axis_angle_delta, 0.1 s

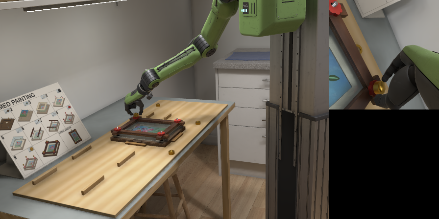R 341 -588 82, -25 -34 -91, 81 -59 0, 16, tips 14 25 124, 15 68 125, 6 44 67, -10 41 60. Base. Camera 997 1064 648, -42 -86 -30, -88 46 -7

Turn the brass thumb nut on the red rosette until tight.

position: 0.0 0.1 -0.1; rotation: -0.19 0.07 0.98 25.0; gripper: 1.6; thumb: 0.0 0.0 0.0; index: 0.0 0.0 0.0; middle: 0.0 0.1 0.4; ring: 0.0 0.0 0.5
base: 0.0 0.0 0.0
